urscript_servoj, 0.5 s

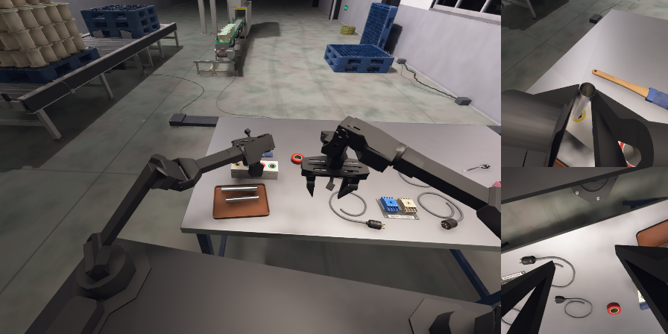R joints 59 13 69 -3 98 55, 288 -115 228, 5 -3 -100, -5 100 -3, 66. L joints 47 46 46 -54 90 -108, 558 177 144, 58 56 -59, 51 -82 -28, 14. Camera -125 15 664, 73 13 -67, 18 -98 0
servoj([1.0268, 0.2243, 1.2064, -0.0581, 1.7113, 0.9622]) # right
rq_move(0) # right
servoj([0.8207, 0.8061, 0.8003, -0.9389, 1.5660, -1.8855]) # left
rq_move(200) # left

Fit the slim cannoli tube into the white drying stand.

servoj([0.8161, 0.8201, 0.8324, -0.9510, 1.5309, -1.8410]) # left
rq_move(239) # left
